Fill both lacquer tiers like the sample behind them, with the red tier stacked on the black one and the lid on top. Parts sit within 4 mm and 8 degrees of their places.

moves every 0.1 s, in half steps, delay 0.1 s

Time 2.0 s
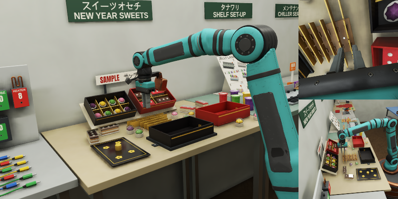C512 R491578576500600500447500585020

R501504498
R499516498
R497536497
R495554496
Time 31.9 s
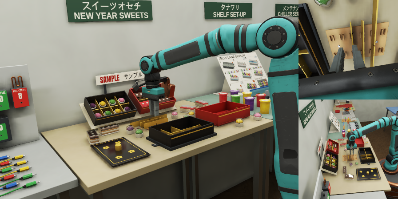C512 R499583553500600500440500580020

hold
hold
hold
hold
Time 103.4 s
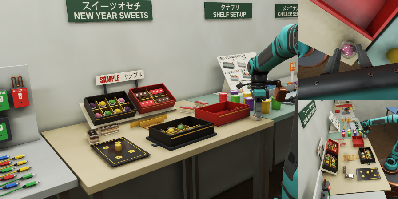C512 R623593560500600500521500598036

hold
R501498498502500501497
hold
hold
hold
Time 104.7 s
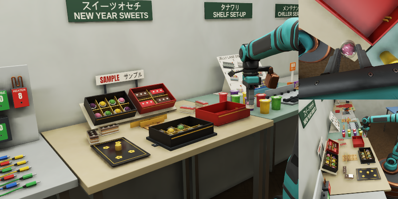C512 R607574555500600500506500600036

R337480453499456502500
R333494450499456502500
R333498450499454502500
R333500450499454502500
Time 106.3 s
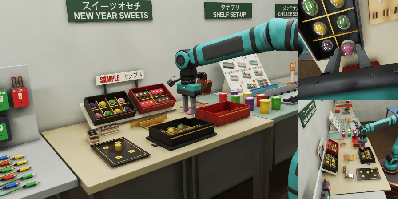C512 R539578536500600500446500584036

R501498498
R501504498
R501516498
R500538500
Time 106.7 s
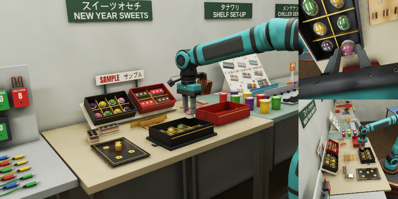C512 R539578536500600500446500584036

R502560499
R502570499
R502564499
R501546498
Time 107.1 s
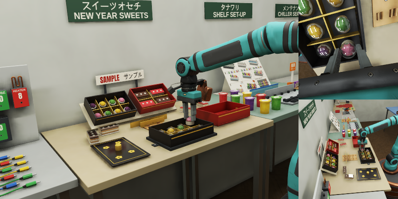C512 R539587536500600500446500584036

hold
R501510498
hold
hold
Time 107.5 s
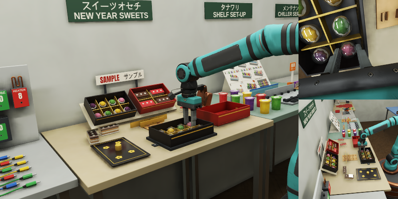C512 R539591536500600500446500584036

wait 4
R502496499
hold
hold
R502498499500500500505
hold
hold
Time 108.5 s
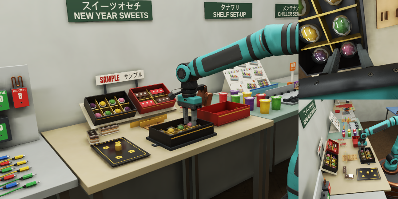C512 R539591536500600500446500584041

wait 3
R501482498
R501466498
R501438498
R502424501
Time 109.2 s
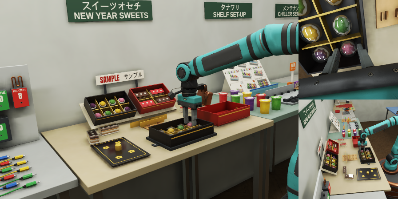C512 R539590536500600500446500584041

R511430514
R522448532
R540472560
R559488589
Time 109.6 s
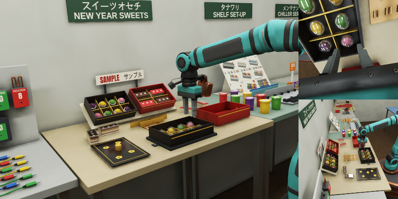C512 R540579539500600500446500584041

R573494612
R583498627
R589498635501502498500
R591498636
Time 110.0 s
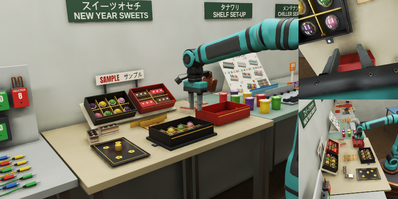C512 R549578553499600500446500584041

R588498631
R581498620
R563498596
R546498568
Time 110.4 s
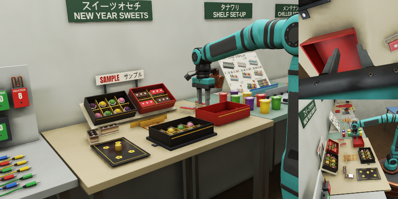C512 R564578576500600499446500584041

R526498537
R514498517
hold
hold
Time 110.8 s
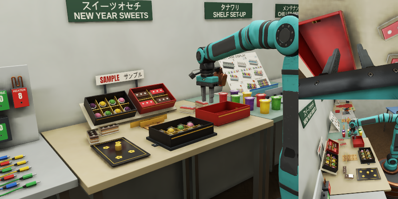C512 R569578583500600500447500584041

hold
R500508500500500500485
R500520500
R500540500
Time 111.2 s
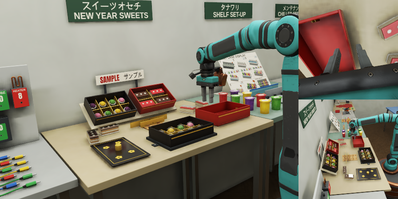C512 R569579583500600500447500584026

R499556502
R500556500
R500546500
R501526498
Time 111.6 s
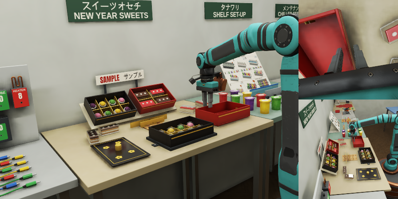C512 R569586584500600500446501584026

hold
hold
hold
hold
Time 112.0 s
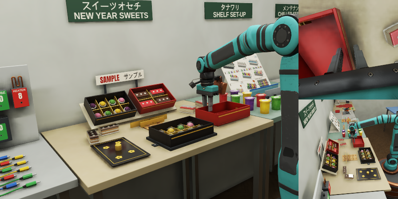C512 R569589583500600500447500584026

R500498500502498501474
hold
hold
R501498498500500500500
hold
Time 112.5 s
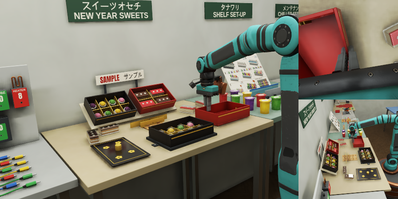C512 R569589584500600500446500584005

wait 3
R501480498
R497460495
R485426481
R465402462
R437392437
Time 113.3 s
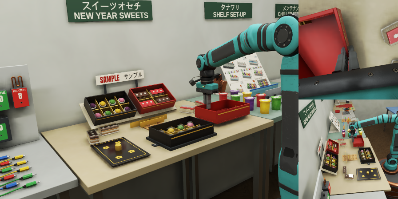C512 R568585583500600500446499584005

R416400418
R402430404
R395458398
R392482394
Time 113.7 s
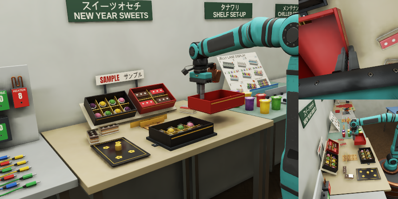C512 R555569571500600501446499584005

R390492394
R390498394
R390498394
R392498394
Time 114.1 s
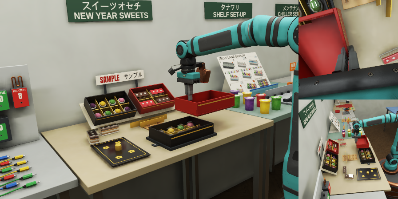C512 R540568557500600501446499584005

R392498394
R394500395
R398504401
R418514417
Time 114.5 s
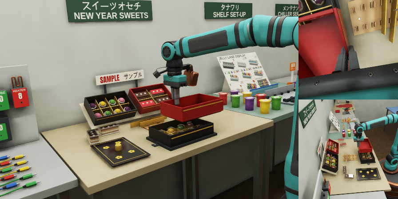C512 R522568541500600501446499584005

R439522438
R465520462
hold
hold
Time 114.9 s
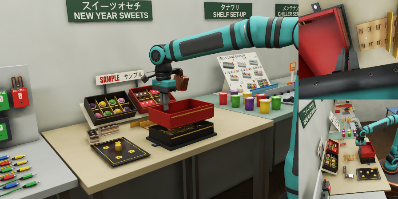C512 R511571530500600501446499584005

hold
hold
R502498499
R502502499
R502508499
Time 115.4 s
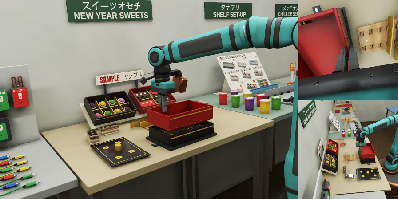C512 R510572529500600501446499584005

R502510499
R502510499
R502510499
R502510499
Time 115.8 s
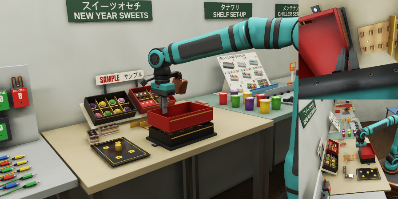C512 R510574529500600501446499584005

R502512499
R503512497
R503508497
R502504499
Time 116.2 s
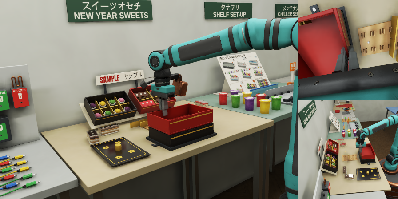C512 R510576529500600500446500584005

hold
hold
R502498499500500500521
hold
hold
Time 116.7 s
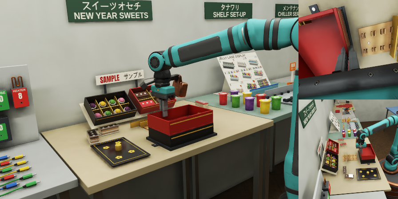C512 R510577529500600500446500584006

hold
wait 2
R502484499499500502494
R502466499
R502442499
